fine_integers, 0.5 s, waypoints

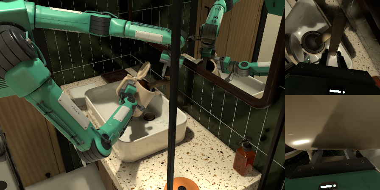R 559 156 1024, 32 95 -3, -47 13 -87, 69. L 743 42 1102, -14 21 -97, 74 -63 -24, 30. Base. Camera 139 -1040 1746, 33 78 -52, 91 -41 -3
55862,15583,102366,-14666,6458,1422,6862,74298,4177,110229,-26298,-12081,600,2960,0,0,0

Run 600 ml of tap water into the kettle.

55790,15622,102657,-14698,6311,1279,7757,73861,3748,107850,-25563,-12085,-1179,2036,7,-2,1
